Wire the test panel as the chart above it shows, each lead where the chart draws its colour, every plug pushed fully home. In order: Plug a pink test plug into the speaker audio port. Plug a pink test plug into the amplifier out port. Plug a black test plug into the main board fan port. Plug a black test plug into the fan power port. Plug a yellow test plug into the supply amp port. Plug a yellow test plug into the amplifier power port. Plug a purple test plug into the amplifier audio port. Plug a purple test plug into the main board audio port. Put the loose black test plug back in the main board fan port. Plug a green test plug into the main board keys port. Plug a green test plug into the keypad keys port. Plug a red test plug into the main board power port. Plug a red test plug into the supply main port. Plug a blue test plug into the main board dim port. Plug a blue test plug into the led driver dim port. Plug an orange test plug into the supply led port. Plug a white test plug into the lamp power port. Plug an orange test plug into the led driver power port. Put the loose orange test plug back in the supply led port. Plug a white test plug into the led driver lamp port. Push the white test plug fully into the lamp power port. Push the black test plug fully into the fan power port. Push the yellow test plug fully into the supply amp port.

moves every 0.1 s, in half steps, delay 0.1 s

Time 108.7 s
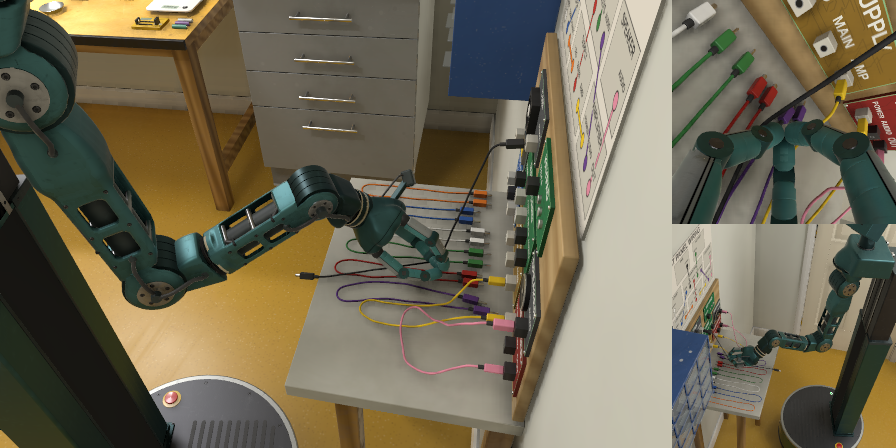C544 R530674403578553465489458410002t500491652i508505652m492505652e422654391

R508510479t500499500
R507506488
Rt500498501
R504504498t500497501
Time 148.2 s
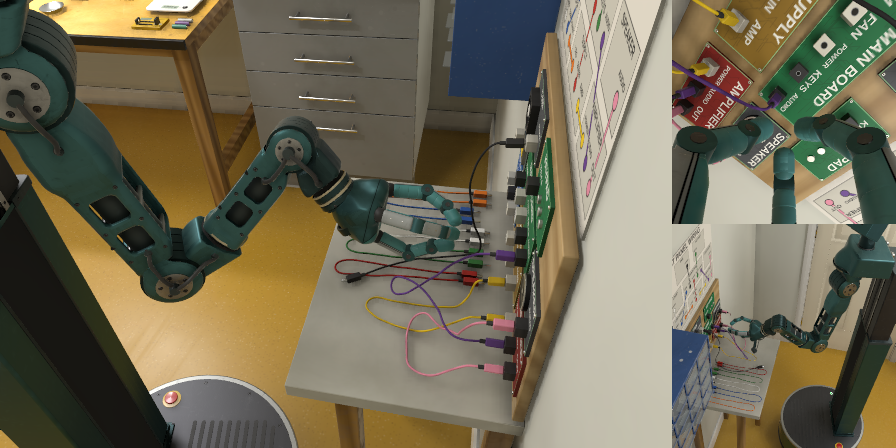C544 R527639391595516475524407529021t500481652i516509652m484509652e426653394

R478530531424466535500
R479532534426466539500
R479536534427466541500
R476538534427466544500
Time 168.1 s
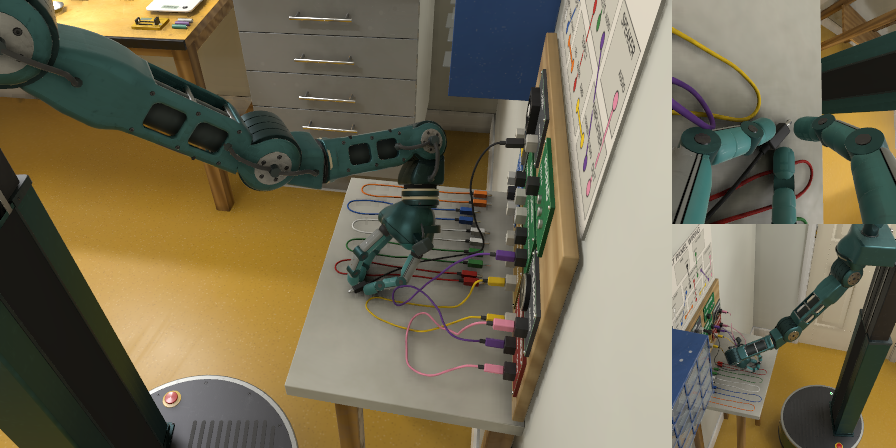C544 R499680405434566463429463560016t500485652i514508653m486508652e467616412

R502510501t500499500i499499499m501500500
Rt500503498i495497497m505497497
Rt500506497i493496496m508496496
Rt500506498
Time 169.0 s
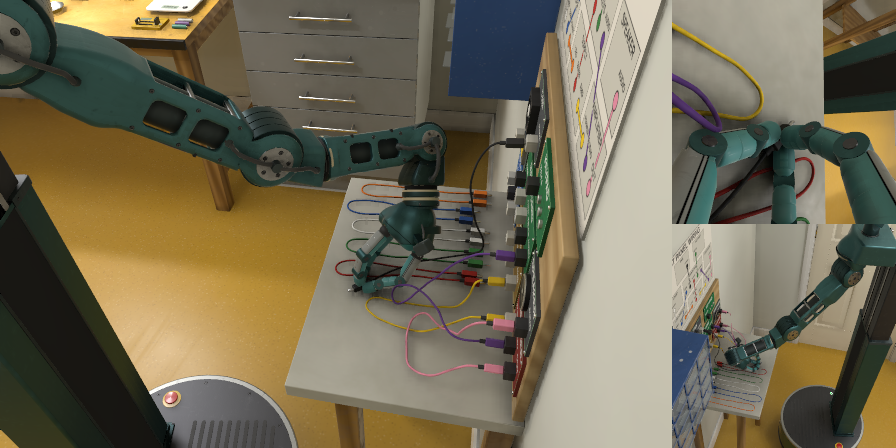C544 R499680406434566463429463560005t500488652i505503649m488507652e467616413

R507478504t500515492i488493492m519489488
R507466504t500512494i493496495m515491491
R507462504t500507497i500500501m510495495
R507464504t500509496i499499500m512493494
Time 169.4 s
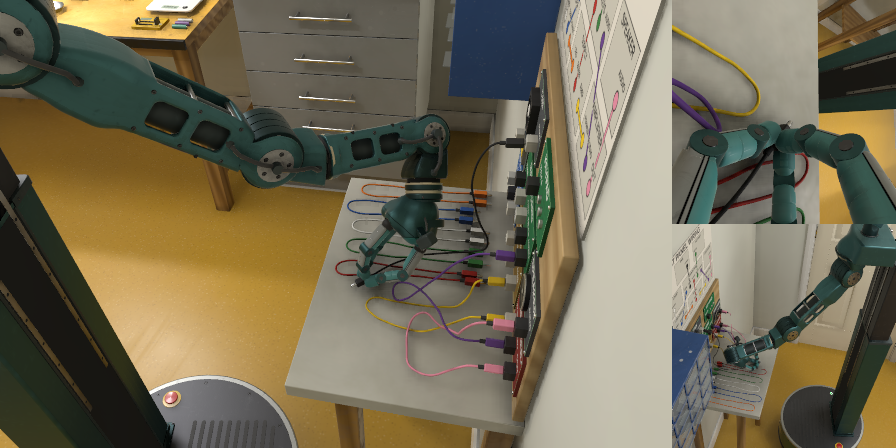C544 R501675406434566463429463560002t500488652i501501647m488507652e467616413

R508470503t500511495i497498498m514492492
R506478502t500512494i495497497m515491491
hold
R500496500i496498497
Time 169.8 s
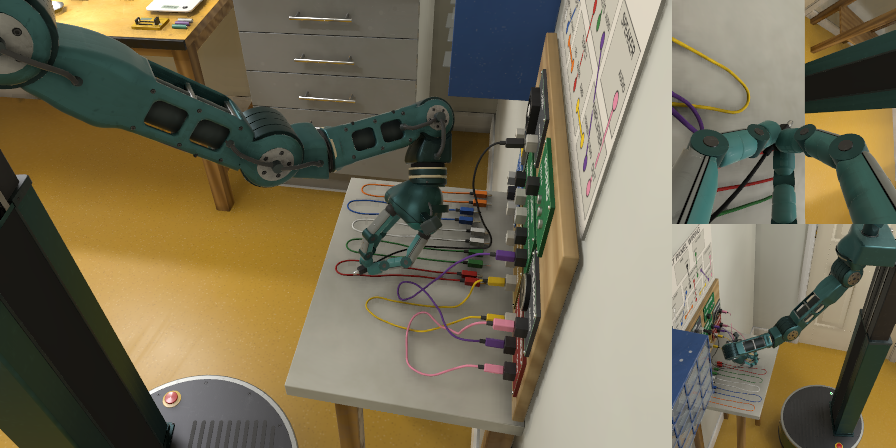C544 R502670407434566463429463560002t500488652i501501647m488507652e467615413

hold
hold
hold
hold
R500498500508500498500
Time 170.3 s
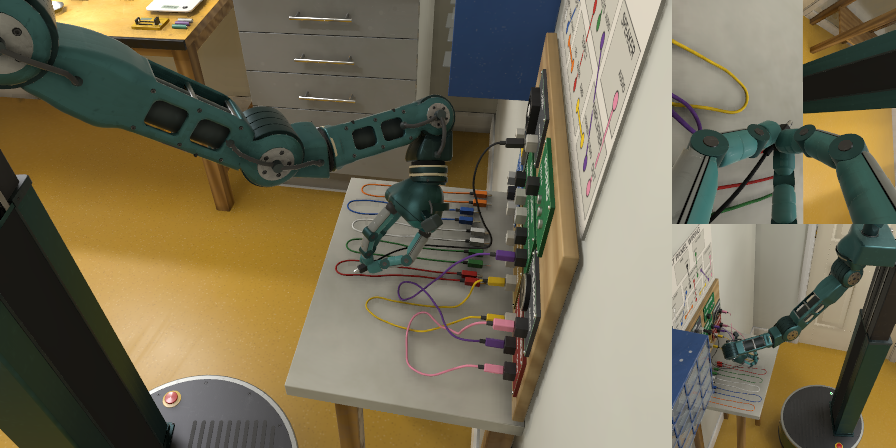C544 R502670407434566463429463560002t500488652i501501647m488507652e467615413

R503494499519504493500
R504490498532512487500
R506486499543518484500t500512493i496498497m516490490
R506484499551526483500t500514492i494497495m518489488
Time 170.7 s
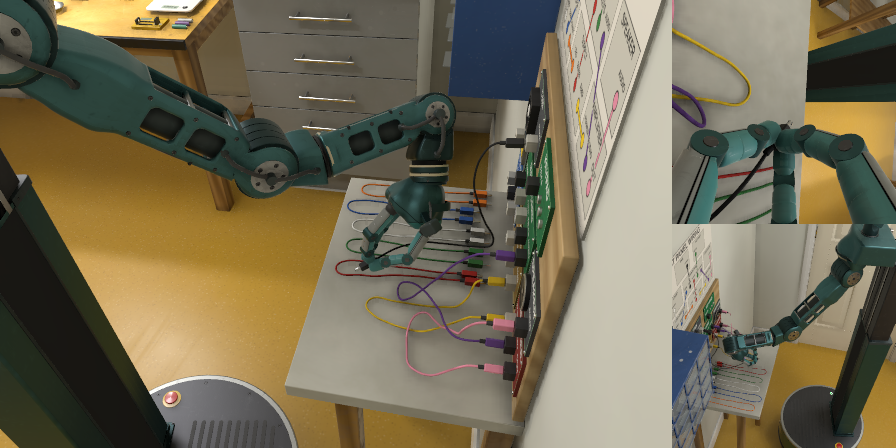C544 R502668408437575479430457557002t500488652i501501647m488507652e464621406

R508484498553534484500t500516491i492496494m520488486
R510486499552540488500i492495494m521488486
R509490501550546491500
R508492503546550491500i491495493
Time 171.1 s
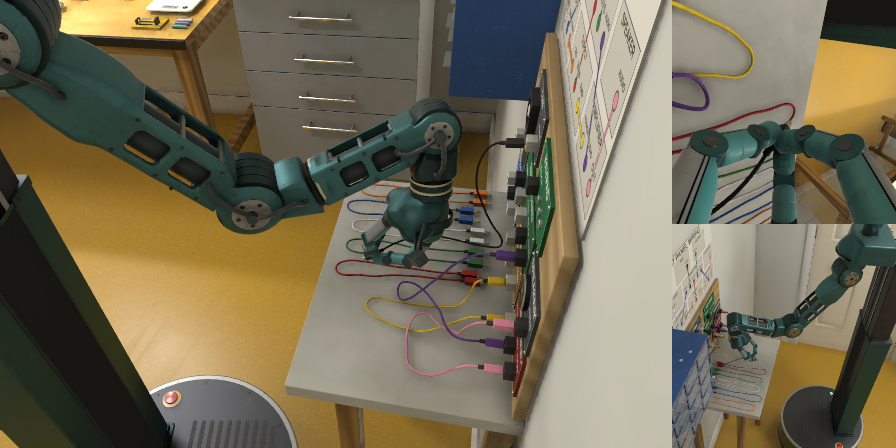C544 R505665409447581525439443555000t500488652i500500646m489507652e460625394

R507494504543556492500
R506494506535560494500t500514493i494497496m518490489
R503496507527564495500t500516491i492496494m519488487
R501496510517566496500t500514493i494497496m518490489
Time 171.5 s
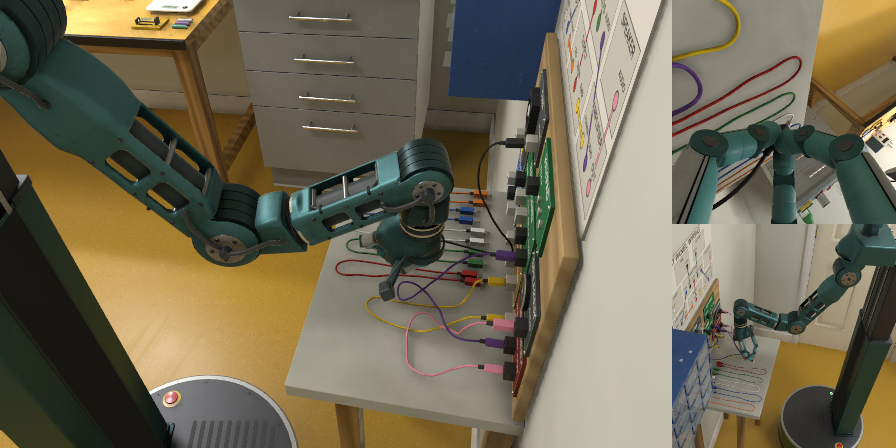C544 R507664411471571564459430559000t500488652i500500646m489507652e452631386

R498498511511568497500t500512494i497498498m514491491
R497496512509570501500
R497496512508570503500
R499496513510568506500
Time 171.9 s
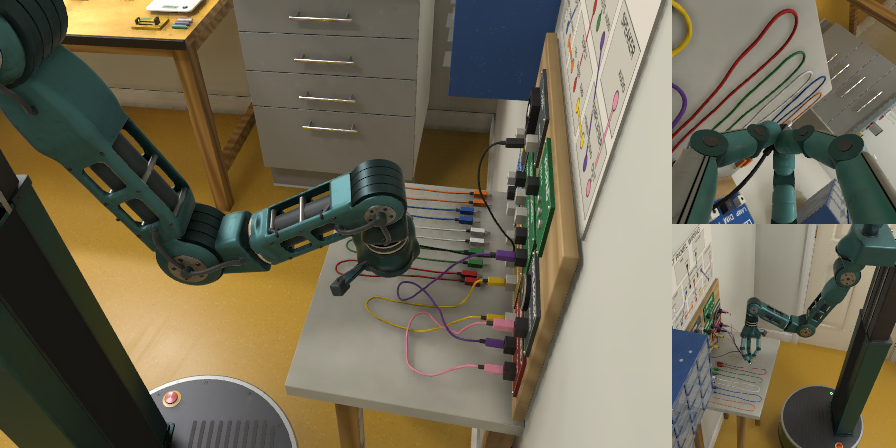C544 R507663414508565575490425566001t500488652i500500646m488507652e438637387

R500496512514568509500
R500494512520566513500
R500492512526562514500
R500488512530560512500
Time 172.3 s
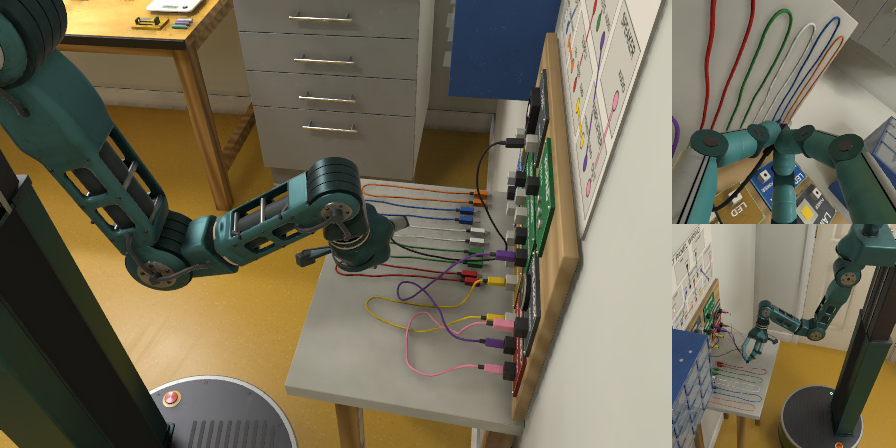C544 R508661416540559570526419552001t500488652i500500646m488507652e428640388

R500486512532560513500
R503486511530560512500t500509495i499500500m511493494
R506486509526556512500t500507496i502501501m509494495
R506488506518542509500
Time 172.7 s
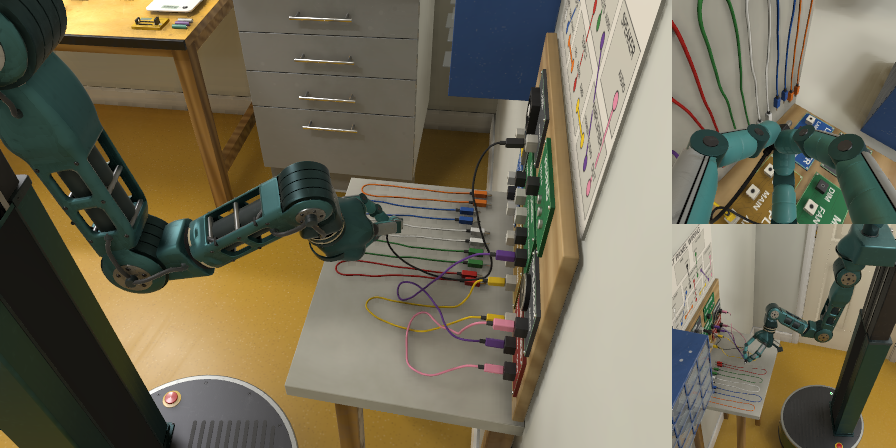C544 R509658418567548556551415513002t500488652i501500647m488507652e419641388

R505492503512528507500t500508496
R503496502507514504500
hold
hold
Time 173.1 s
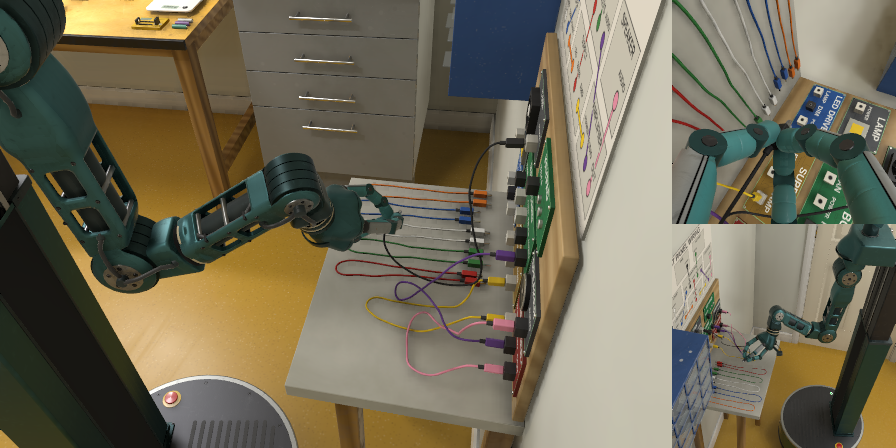C544 R510657419572548550555416501003t500487652i502501647m488507652e418641389

hold
hold
R500500500500502500500
R502496501503508502500
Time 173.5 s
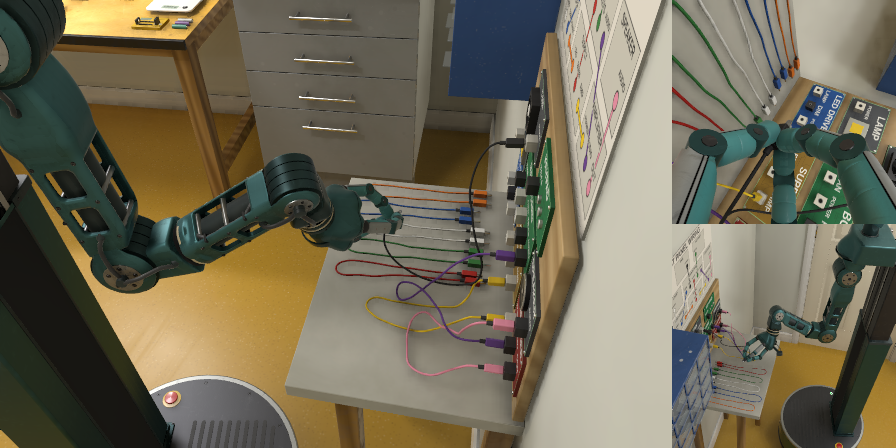C544 R510657419572548550555416501003t500487652i502501647m488507652e418641389

R503492502507518504500
R508488505511532509500
R512484507515544514500
R517478506520552517500
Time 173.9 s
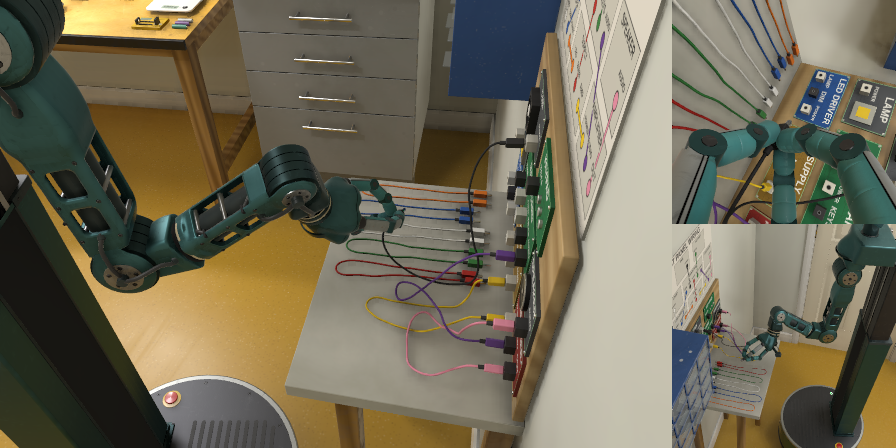C544 R512654420580550534558422478003t500487652i502501647m488507652e418641389

R521476504524554518500
R526476504527554517500
R531474503532554517500
R535474501535554515500
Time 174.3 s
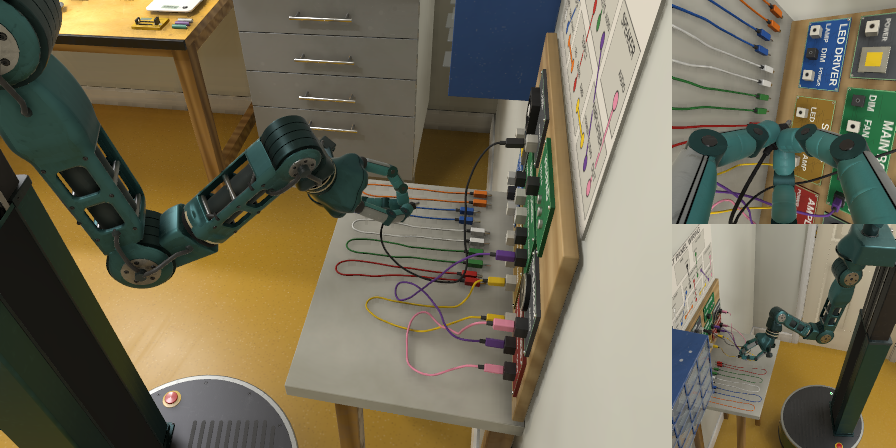C544 R517649420582555514553435445003t500487652i502501647m488507652e424640391

R539476498540552511500
R544478497545548507500
R549480493547544504500
R555482492549540500500t500509496i499500500m510493495
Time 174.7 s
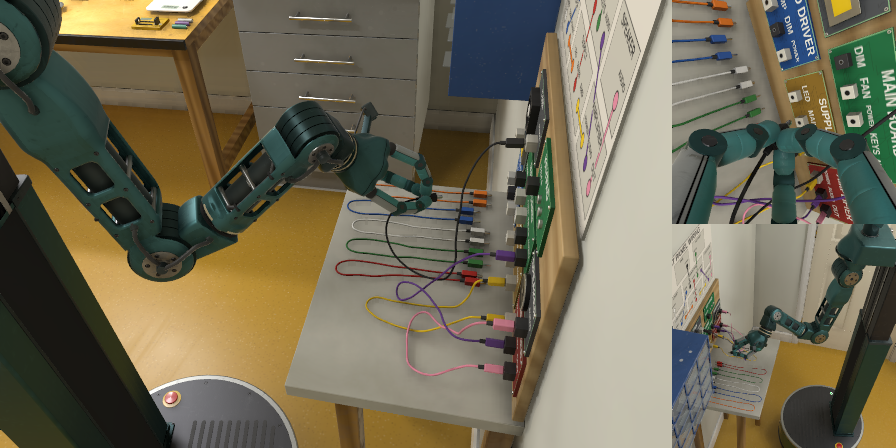C544 R527644419581558503530462413003t500487652i502501647m488507652e430639392

R559486490549536498500t500511495i497498498m512492493
R561490486541528495500t500512494i495497497m514490491
R559494485529518495500t500514493i494496496m516489490
R555496487517508496500t500515492i492496495m518488488
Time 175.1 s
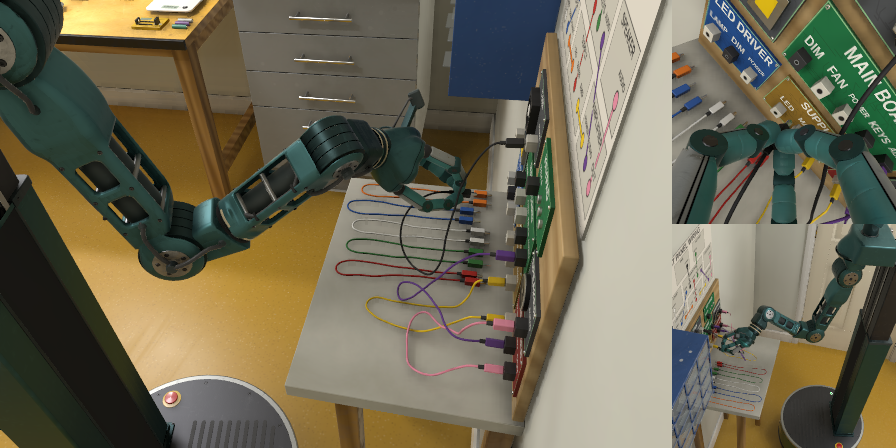C544 R540642417583556503510489401001t500488652i500500646m489507652e435638391

R550498489t500514493i495497496m517490490
R539500491t500512494i497498498m515491491
R525500494
R511498497
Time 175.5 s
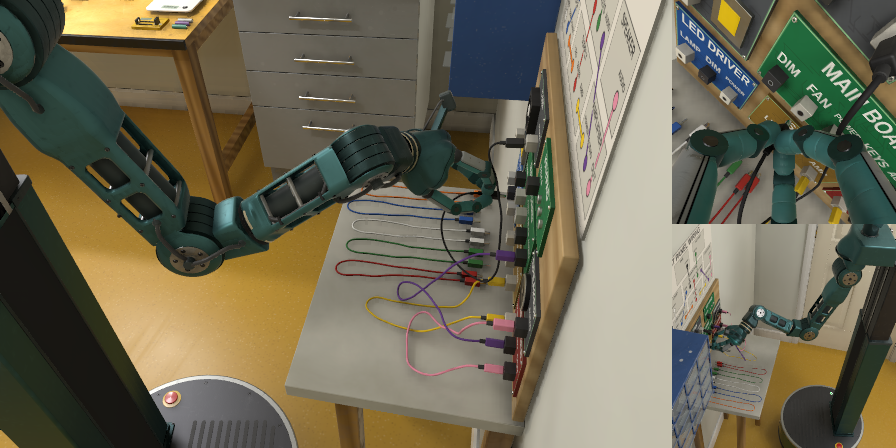C544 R548642415583555503509492401000t500488652i500500646m489507652e442635391

hold
hold
hold
hold
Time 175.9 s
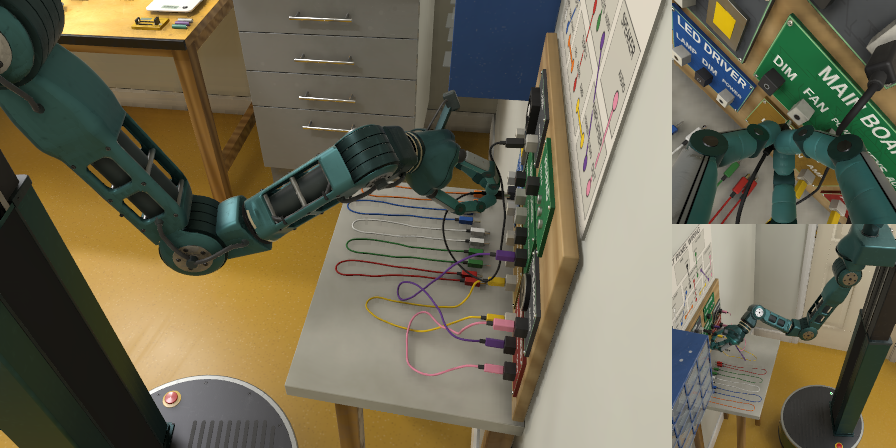C544 R548642415583555503509492401000t500488652i500500646m489507652e442635391

hold
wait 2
R502498497499502494500
R504496493498504492500
R503498495499502494500
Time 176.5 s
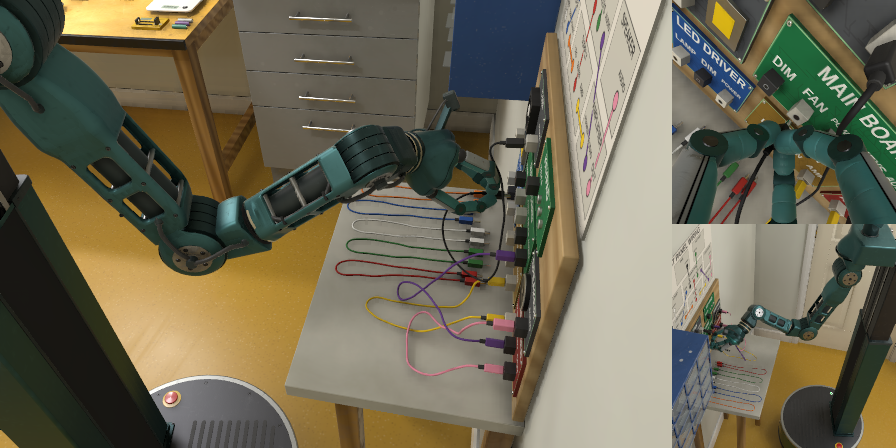C544 R549642414585553502508491401000t500488652i500500646m489507652e441636391

R504500498
R506500499
R508500498
R508500498
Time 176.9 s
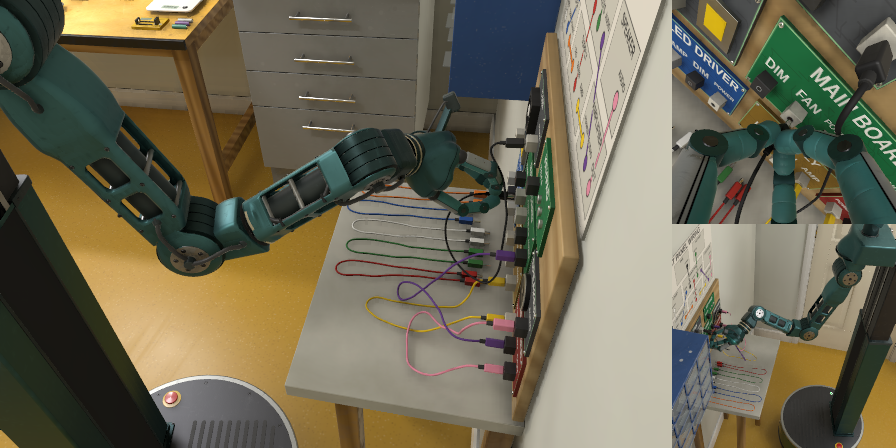C544 R550641414585552502508491401000t500488652i500500646m489507652e442636391

R507500497
Rt500514493i495497496m517490490
Rt500516492i493496495m519489488
Rt500517491i491495493m521488486
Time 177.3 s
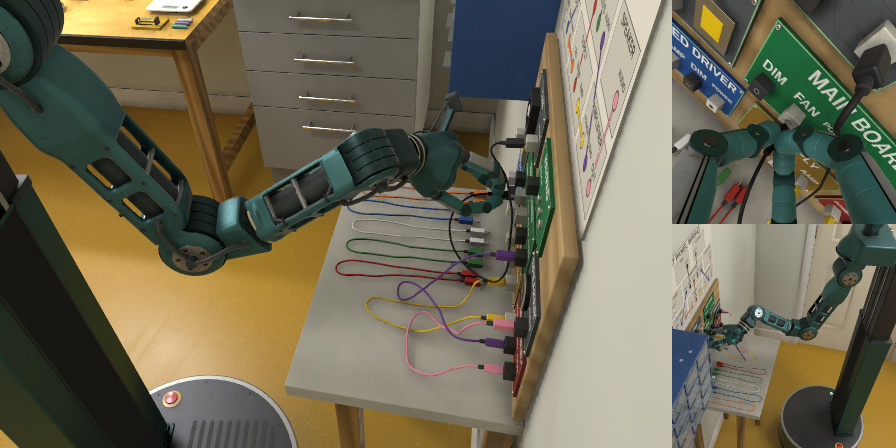C544 R550641413585552502508491401000t500488652i500500646m489507652e442635391

hold
R506500499
R508500498
R511502497
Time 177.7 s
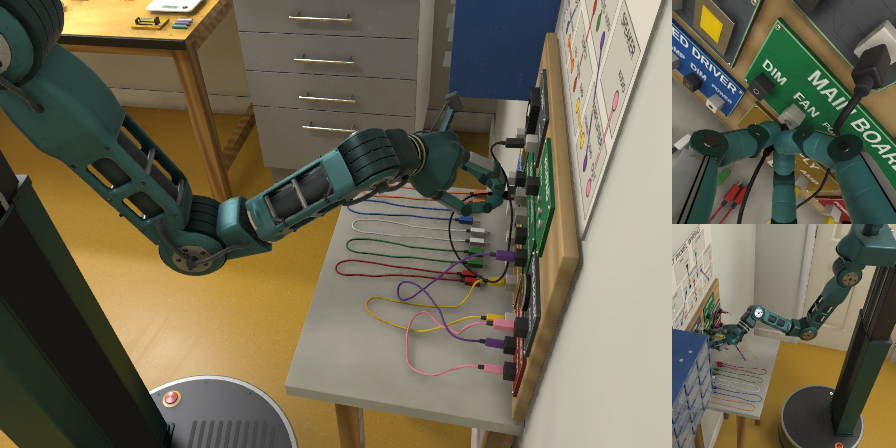C544 R551641413585552502508491401000t500488652i500500646m489506652e442635391

R515502495
R518502495
R519502496
R522504495
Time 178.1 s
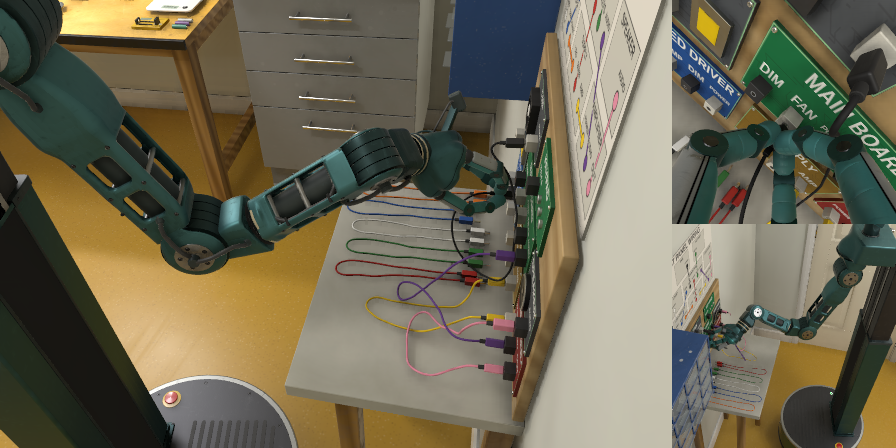C544 R552641413585552502508491401000t500488652i500500646m489506652e444635390

hold
R515502495
hold
hold
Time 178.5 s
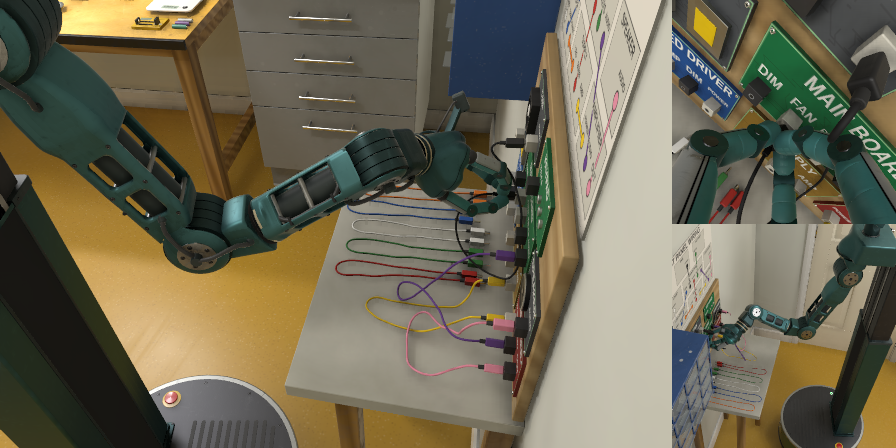C544 R553641413585552502508491401000t500488652i500500646m489506652e445634390

hold
R512502496
R508502498
R504500498t500512494i497498498m516491491
R498498499t500504498i506504503m506497497
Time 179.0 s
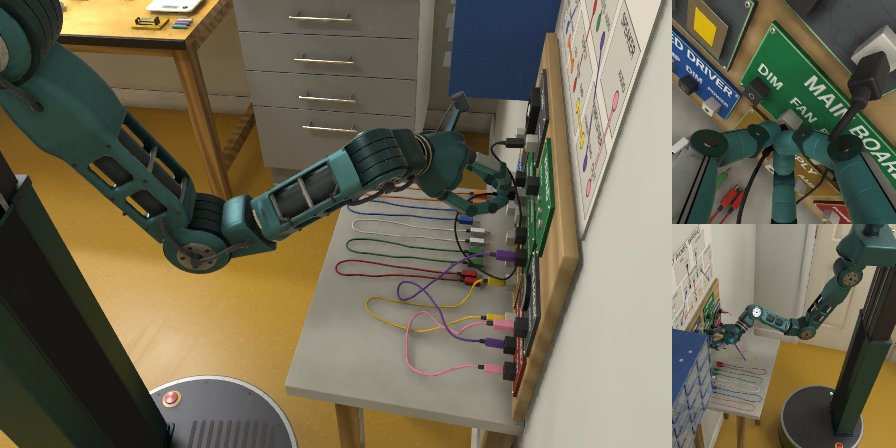C544 R552641413585552502508491401000t500488652i500500646m489506652e444635390

R487492499t500494500i516509506m495503500
R474486500t500493500i517510506m494503501
R452484505t500493500m494504501
R435488509t500496500m496502501
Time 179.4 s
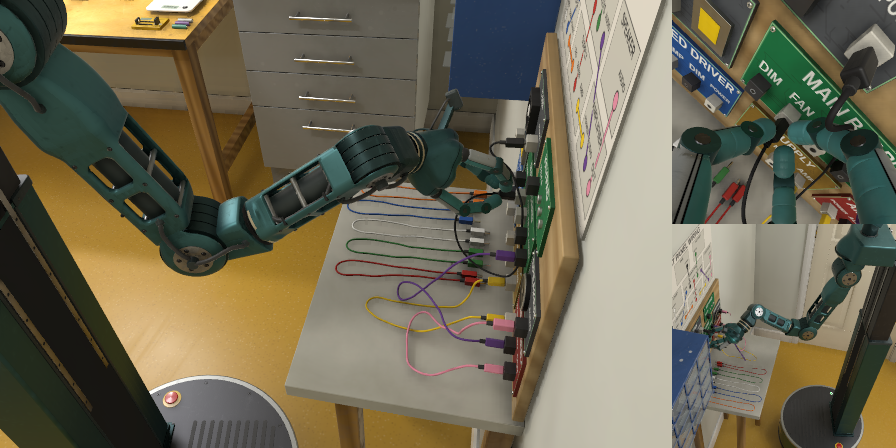C544 R547639413585552502508491401020t500481652i515509652m484509652e440636390

R420502514t500499500m499501500
R414514517t500501500
R410522519
R416522518
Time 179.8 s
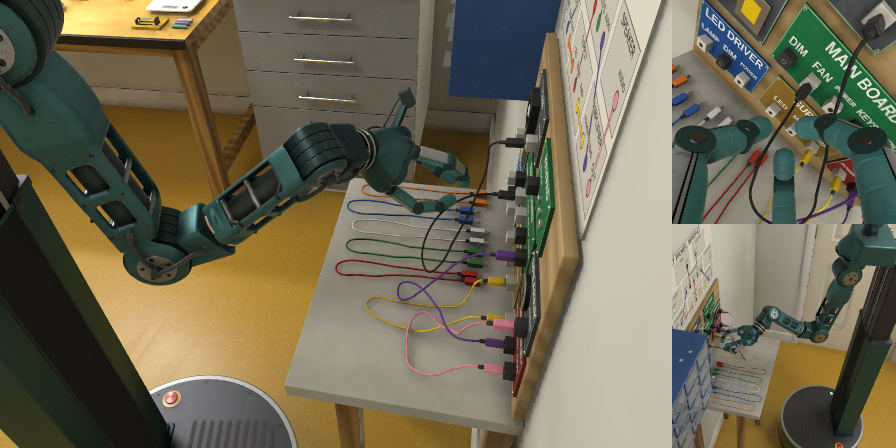C544 R529641417585552502508491401023t500480652i517510652m483510652e423640390

R434518515
R457512508
R481508504
hold
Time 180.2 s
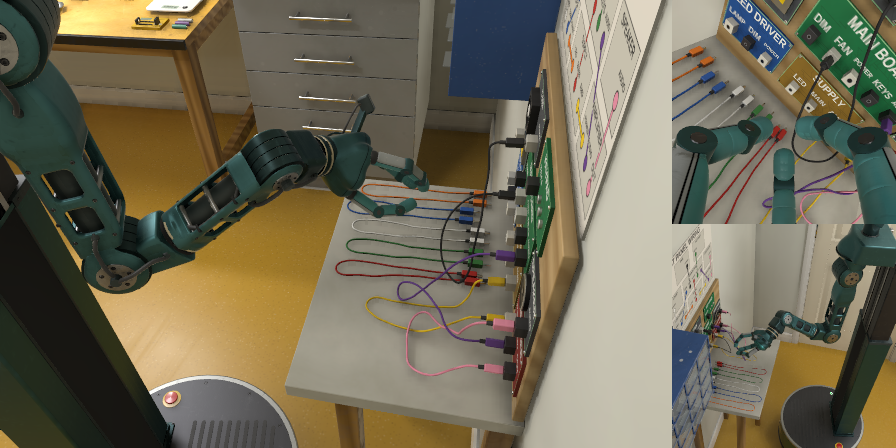C544 R519644419585552502508491401023t500480652i517510652m483510652e413641389

hold
hold
hold
hold
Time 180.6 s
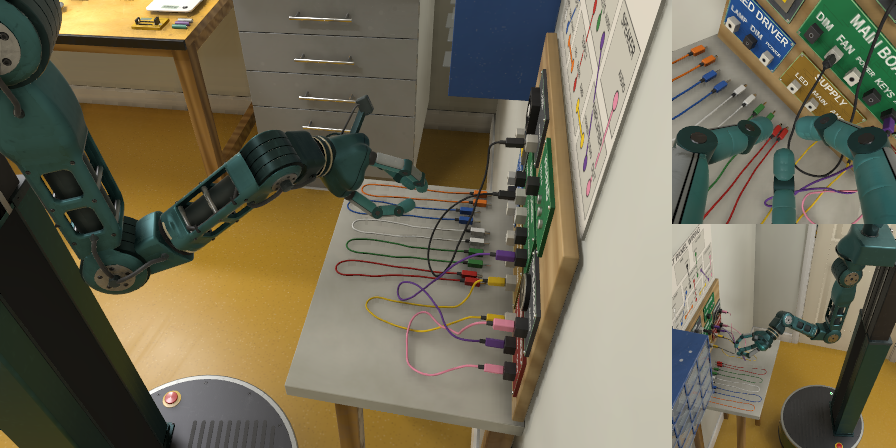C544 R519644419585552502508491401023t500480652i517510652m483510652e413641389

hold
hold
hold
hold
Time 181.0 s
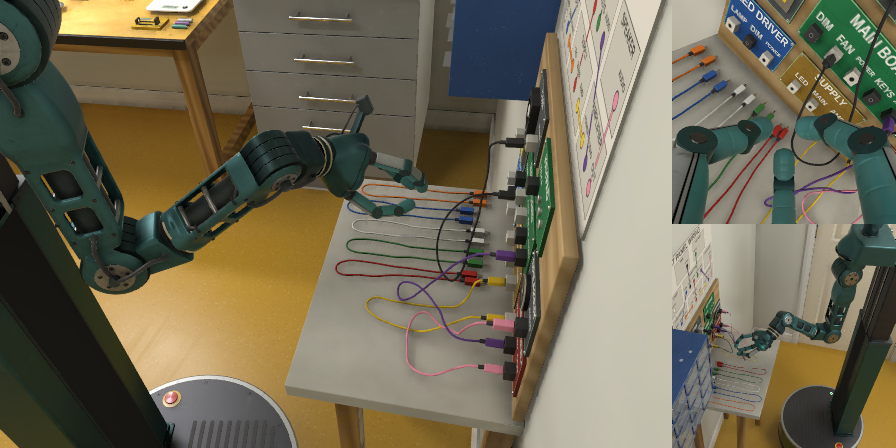C544 R519644419585552502508491401023t500480652i517510652m483510652e413641389

hold
hold
hold
hold
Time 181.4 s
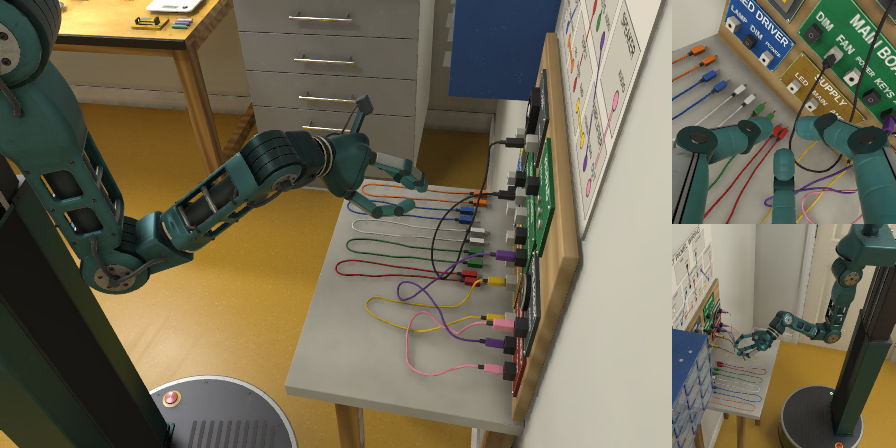C544 R519644419585552502508491401023t500480652i517510652m483510652e413641389

R483498504498500499500t500501500i499499500m501499500
R464496508496500500500t500505498i493496497m507496497
R440502517489500503500t500502500i498499500m502499500
R430512522482500503500t500504499i495497498m505497498
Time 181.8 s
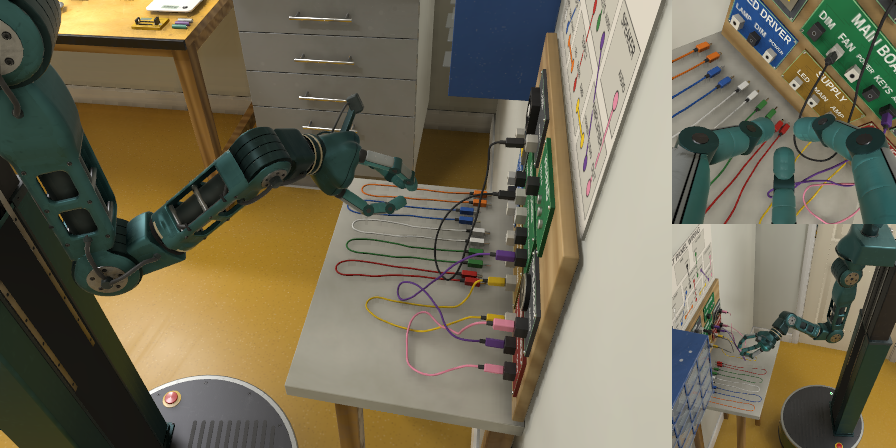C544 R512644421585552500508487401015t500484651i513508651m487508651e407641387

R448534519475502503500t500509496i490494494m511494494
R481554512472502504500t500502499i498499499m502499499
R525568502473500505500t500497502i504502503m496502503
R562570492476500504500m493504504
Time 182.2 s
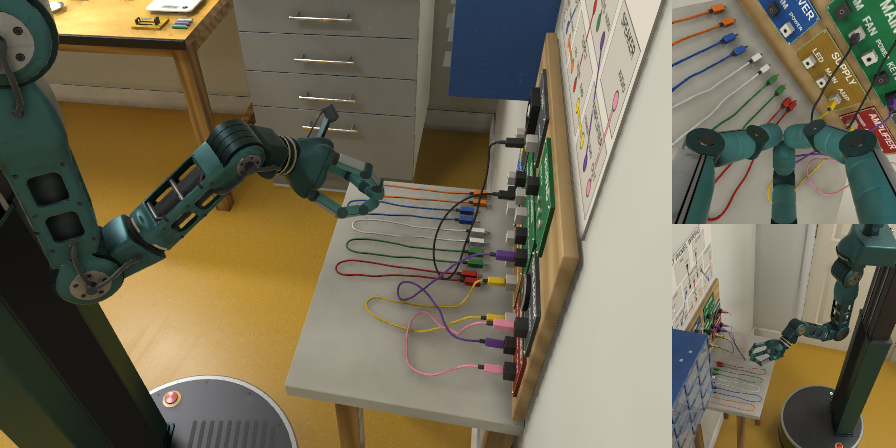C544 R507654423584553489507468405008t500487651i510506650m490506650e405641385

R582566486482500503500
R588558484487500501500
R579550484492500502500
R569544484
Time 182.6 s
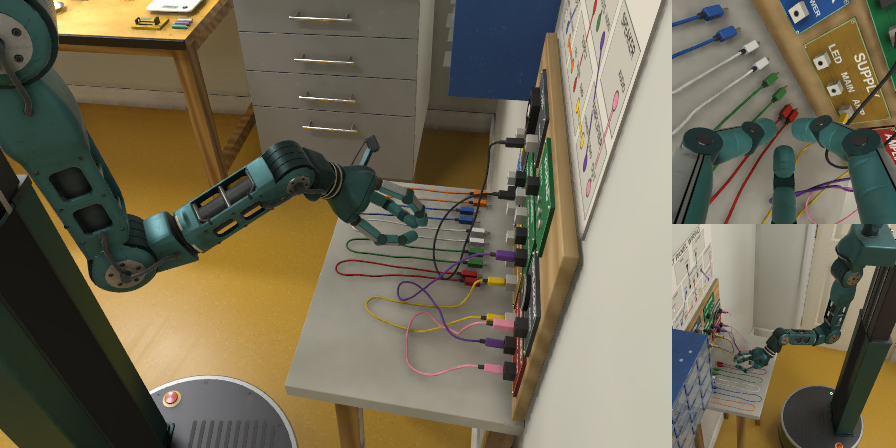C544 R525667419583553482507458410017t500484653i514508653m486508652e417641391

R553540486
R541536491500500500500
R527526495
R517516496
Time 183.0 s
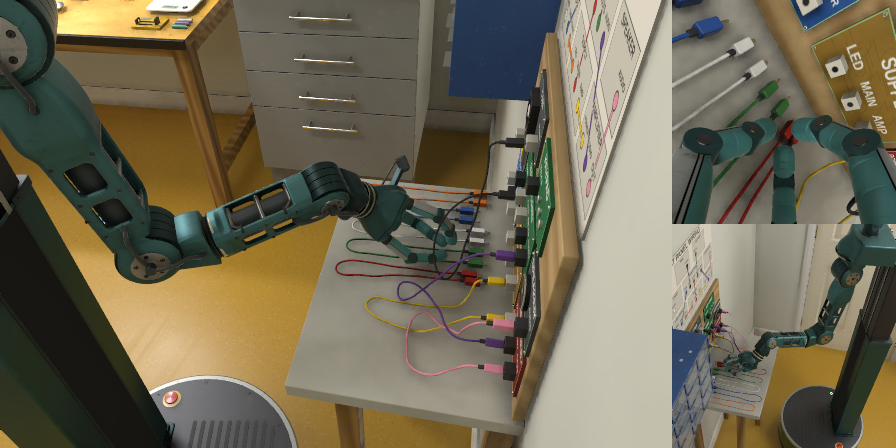C544 R534674417583553482507457410017t500483653i514508653m486508652e424640392

R507508497
hold
hold
R504504500
R513508499
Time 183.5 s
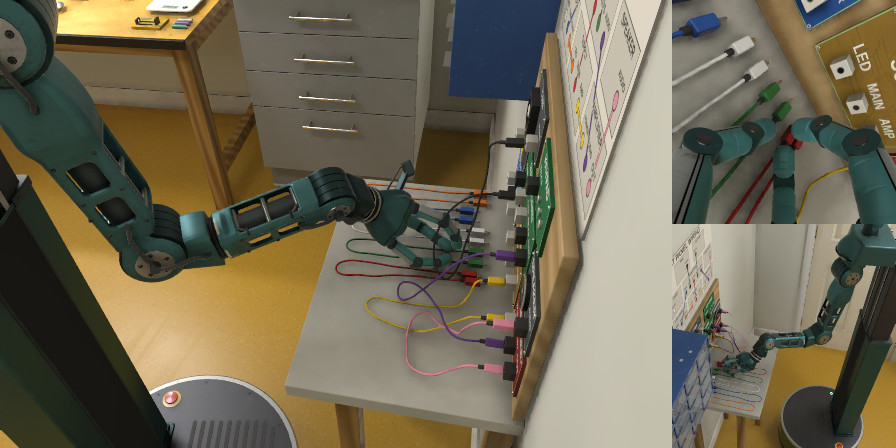C544 R535675417583553482508458410017t500483653i514508653m486508652e425640393

R520514498500502500500
R525518497
R525516497500502500500
R525512494
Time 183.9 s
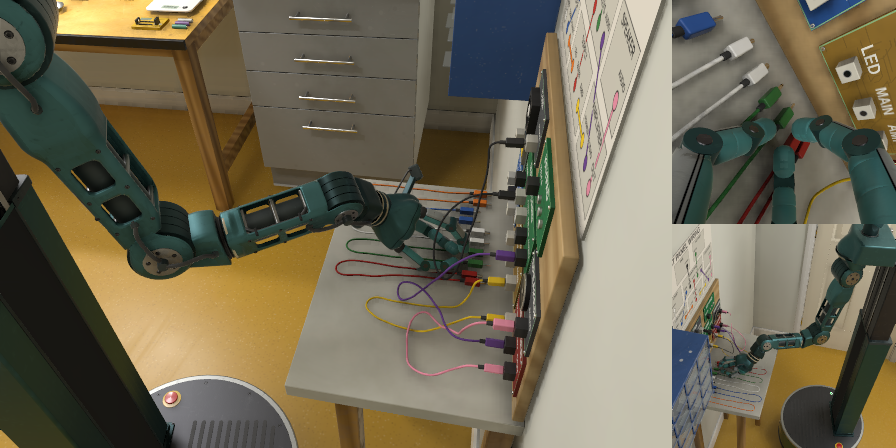C544 R539679417583553481507457410017t500483653i514508653m486508652e430639394

R523508493
R522504495
R519502496
R514502497
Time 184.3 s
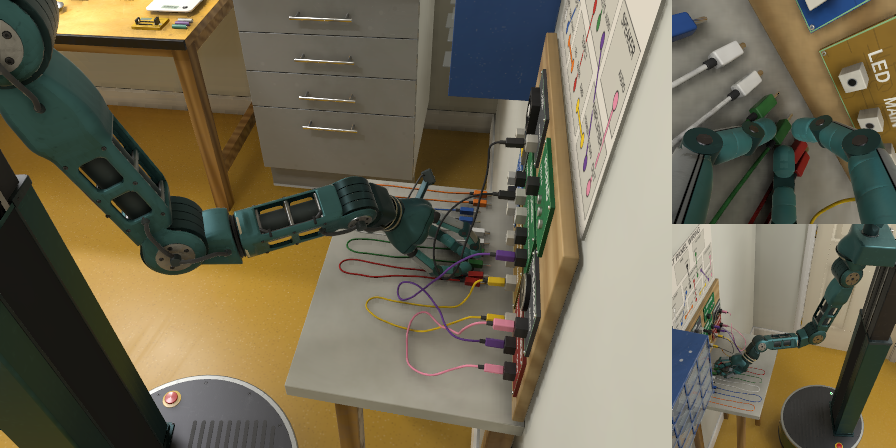C544 R545680415583553481506457410016t500483653i514508653m486508652e434638394

R508504498m499501501
Rt500503500i498499500m501499501
R503504499t500503499i496498499m502499500
R503506499t500505498i493496497m505497498
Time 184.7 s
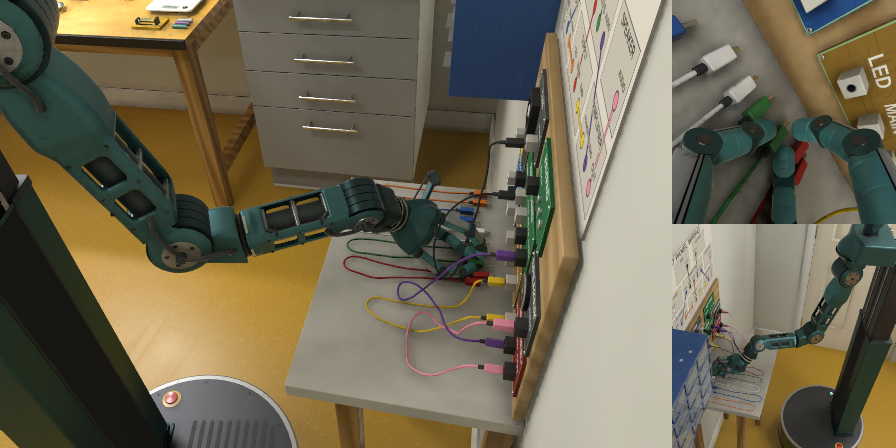C544 R545680415583553481506457410015t500485653i514508653m487508652e435637394

R502508501t500506497i492495496m507496496
R500510500
hold
hold
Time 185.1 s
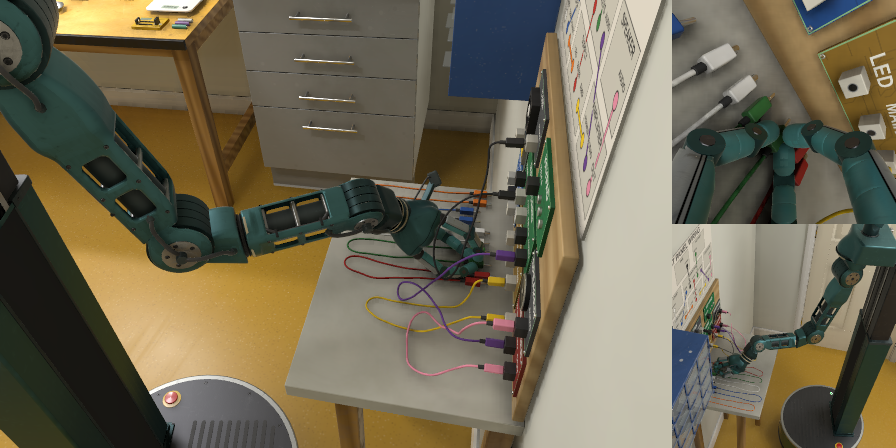C544 R546680415583552481506457410006t500486652i505503649m489507651e435637394

hold
hold
R499506502
R496498502
R491488504
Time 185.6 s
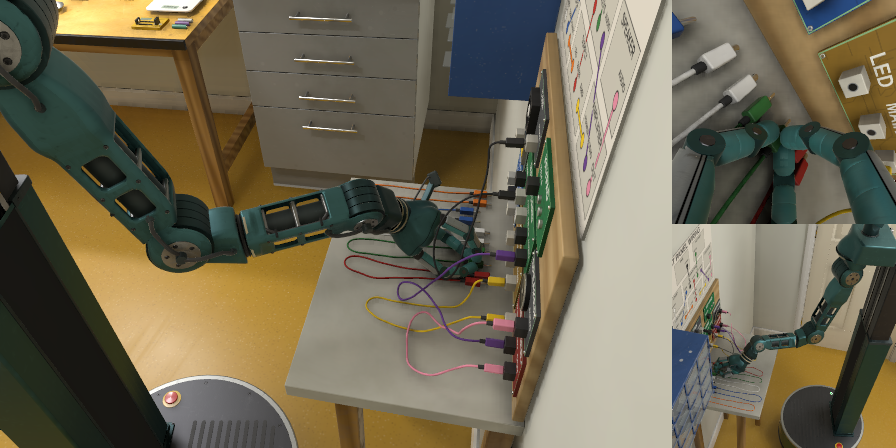C544 R546680415583552481506457410006t500486652i505503649m489507651e435638394

R485474505
R483464504i501501500m504498498
R489474503t500503499i503502502m502499499
hold
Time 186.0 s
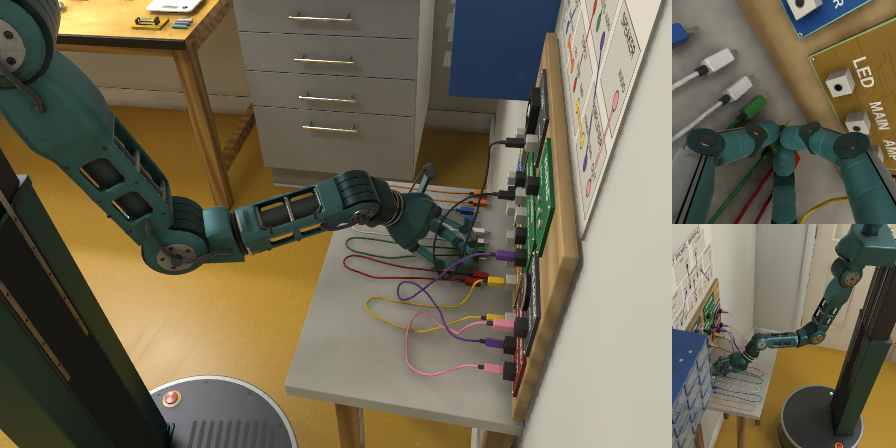C544 R543675416583553481506458410006t500486652i505503649m488507651e432638394

hold
Rm503498499
hold
hold
